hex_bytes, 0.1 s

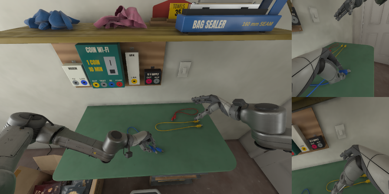R 248 388 347, -71 67 21, 28 0 96, 104, tips 9 -10 133, 25 112 135, 6 113 135, -11 113 131. L 35 598 235, 49 84 -22, -63 17 -76, 1, tips 16 -37 135, 18 -61 136, 7 -49 67, -11 -47 60. Base. Head -3 42. Camera 671, 0 67 74, 100 0 0

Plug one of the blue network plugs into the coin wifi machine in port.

8008008008008008000008008008008008008008008008008008008007D17F77777FF772920FEF800800800800800800800800800800800800800800800800800
